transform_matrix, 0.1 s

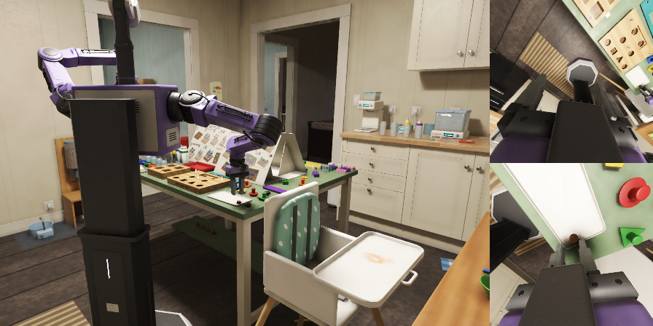R 286 -359 62, 0 0 -100, 63 -78 0, 30. L 474 253 461, 0 0 -100, 0 -100 0, 94. Base. Camera -1031 -642 504, 96 18 -22, 18 -98 0
right matrix: 0.777 0.630 0.002 0.286 0.630 -0.777 -0.003 -0.359 0.000 0.004 -1.000 0.062; gripper: 0.030
left matrix: 1.000 0.001 0.002 0.474 0.001 -1.000 -0.001 0.253 0.002 0.001 -1.000 0.461; gripper: 0.094
base: 0.000 0.000 0.000

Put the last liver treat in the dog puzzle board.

right matrix: 0.777 0.629 0.003 0.288 0.629 -0.777 -0.002 -0.365 0.001 0.004 -1.000 0.030
left matrix: 1.000 0.001 0.001 0.475 0.001 -1.000 -0.001 0.252 0.001 0.001 -1.000 0.461
